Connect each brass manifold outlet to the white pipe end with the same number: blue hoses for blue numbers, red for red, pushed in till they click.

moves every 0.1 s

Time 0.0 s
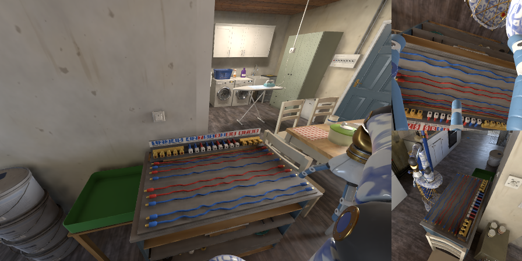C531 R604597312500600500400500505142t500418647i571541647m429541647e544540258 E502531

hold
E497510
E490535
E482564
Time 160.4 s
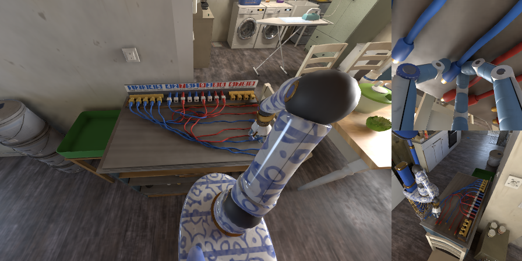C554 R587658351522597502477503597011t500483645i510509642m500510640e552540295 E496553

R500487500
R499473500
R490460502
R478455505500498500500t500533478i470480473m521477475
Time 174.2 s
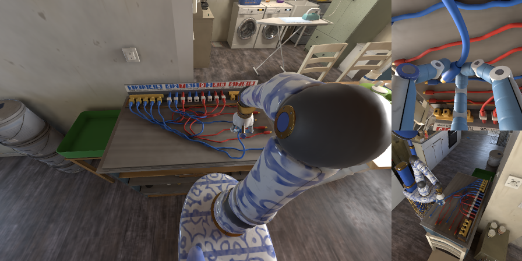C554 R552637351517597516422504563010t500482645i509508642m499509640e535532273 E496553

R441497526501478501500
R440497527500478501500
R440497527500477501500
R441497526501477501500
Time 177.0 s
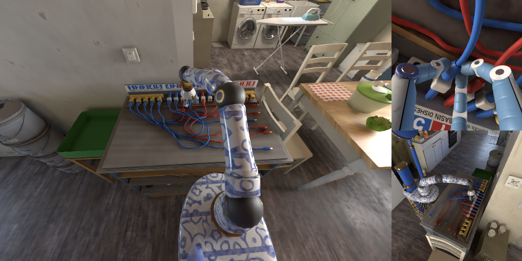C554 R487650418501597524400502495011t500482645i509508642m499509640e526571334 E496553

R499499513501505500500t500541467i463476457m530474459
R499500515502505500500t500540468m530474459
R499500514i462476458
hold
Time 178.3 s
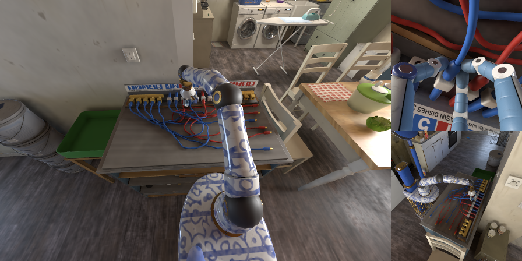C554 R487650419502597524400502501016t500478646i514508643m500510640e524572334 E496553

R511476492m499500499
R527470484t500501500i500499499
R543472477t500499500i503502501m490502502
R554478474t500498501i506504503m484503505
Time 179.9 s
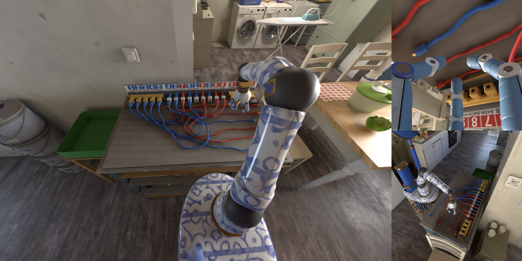C554 R566638391519597513458496591035t500474646i522513646m478513646e549546307 E496553

R550520484
R542520486500501499500
R529516490
R514509495
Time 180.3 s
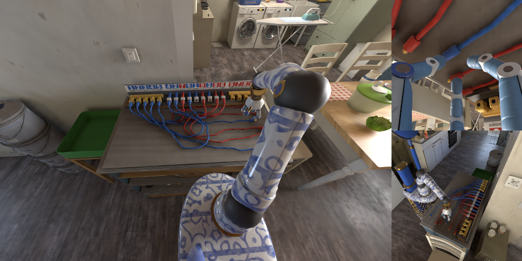C554 R583645385520597512464496593035t500474646i522513646m478513646e555547307 E496553

R506504498
hold
hold
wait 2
R499499500
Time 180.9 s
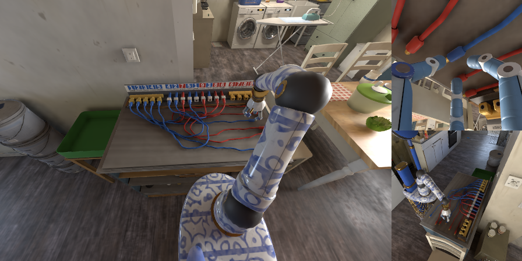C554 R585646385521597512464496593035t500474646i522513646m478513646e556548307 E496553

hold
hold
hold
R501506503500506500500
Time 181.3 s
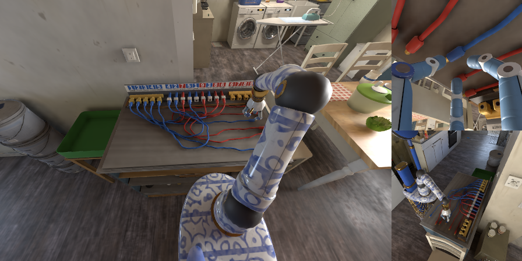C554 R584646385521597512464496593035t500474646i522513646m478513646e555548307 E496553

R502512506500512500500
R503519507500513500500
R503523506500512500500e504514516
R502521503
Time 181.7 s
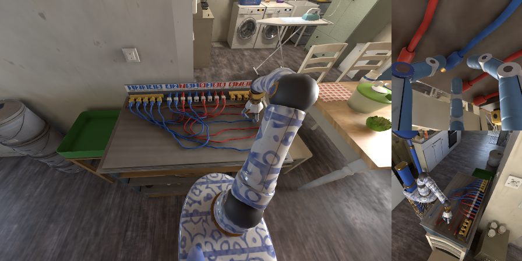C554 R586655387522597508482497598035t500474646i522513646m478513646e556552313 E496553

R500517502
R499509500
Ri501501501
hold
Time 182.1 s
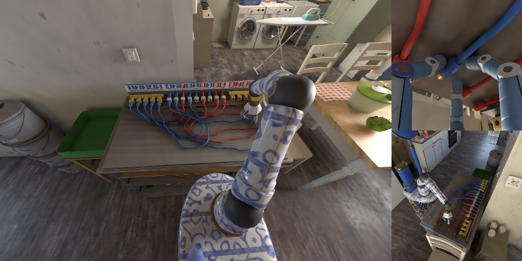C554 R585657388522597508482496598034t500474646i520512645m478513646e557554315 E496553

Ri504502503
Rt500502500i502501502m502499500
Rt500505500i500499502m504498500
R501504500i499499502
Rt500505500m504498500
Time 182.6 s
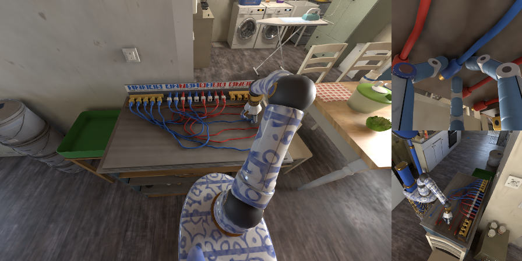C554 R585657388522597508482496598028t500478646i519511645m481511646e557554315 E496553

R502505499t500505500i499499501m504498500
Rt500505500i498499501m504498500
R503506499t500499500m504497500
Rm499500500
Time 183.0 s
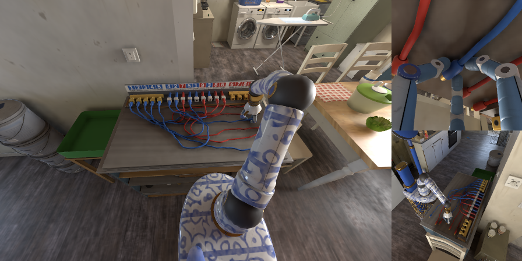C554 R585657388522597509482496598024t500480647i518511645m484510647e557554315 E496553

hold
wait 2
R503506499499501499500t500501499i502501501m501498499
Rt500518491i481489490m522486486
Rt500533479i464479471m539477466
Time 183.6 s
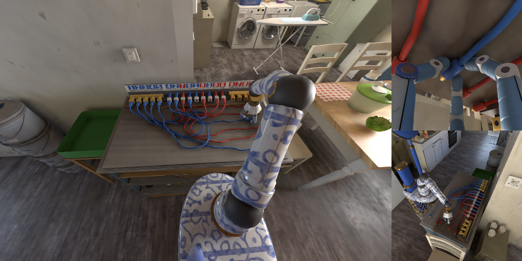C554 R585658388522597508482496598020t500481645i516510644m486509645e557554315 E496553

Rt500540468i457475454m544474449
Ri463475457m535474456
Ri464475459m530473459
Rt500539470
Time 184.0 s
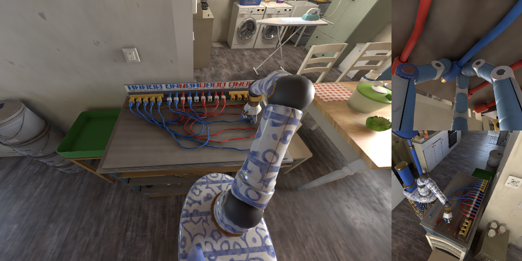C554 R585658388522597507483497598011t500483644i509510641m499510640e557554316 E496553

hold
hold
R502489500
R500474500
R489459499500499500500t500537472i466476463m528474463
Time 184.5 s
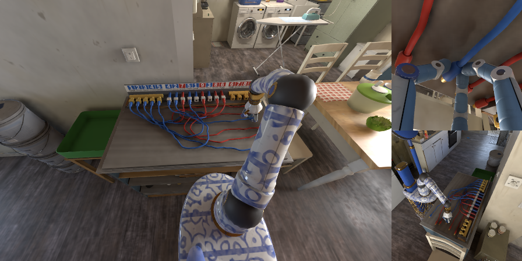C554 R585653387522597507483497598011t500483644i509510641m499510640e556552313 E496553

R476453497500496500500t500533478i470478471m525476471
R465464496500483500500t500534476i468478469m526475469
R457481495499471500500t500537472i465476463m529474463
R447491494498466499500t500539469i464475459m530473459
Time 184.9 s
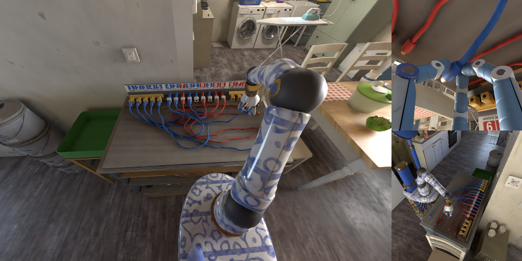C554 R572639386521597512461497592011t500483644i509510642m499510640e550545305 E496553

R439494494499465499500
R435494493499466499500
R435495493499466500500
R435495493499466500500
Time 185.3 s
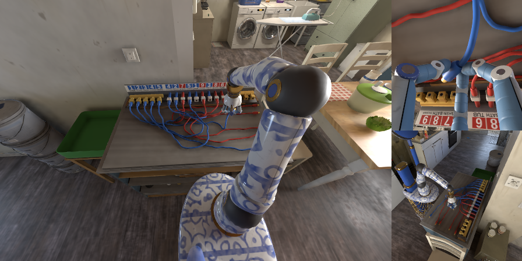C554 R549637384516597519426499567011t500483644i510509642m500510640e544540299 E496553

R435495493499466499500
R436495494499466499500
R438496496500465499500
R446499500500466500500e500504508
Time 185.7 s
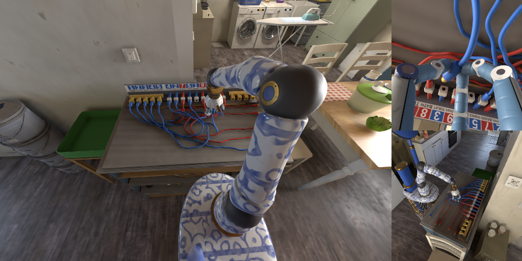C554 R519635382506597524402501517011t500483644i510509642m500510640e539539297 E496553

R454503507500469500500
R464513523500481500500
R471524539
R481531550500499501500
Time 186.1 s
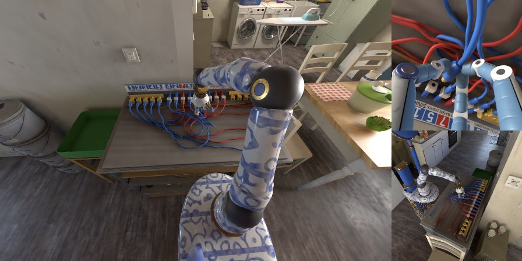C554 R503639390499597524401502488011t500483644i510509642m500510640e539546310 E496553

R491531552
R498524543
R500517532
R501508518
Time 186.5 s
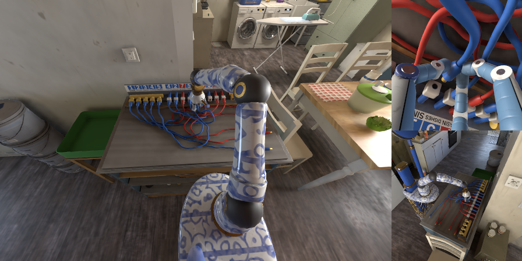C554 R500650408498597523401501487011t500483644i510509642m500510640e537560326 E496553

hold
Rt500538472i465476463m528474463
Rt500533477i469479470m524476470
Rt500529482i473481477m520479477
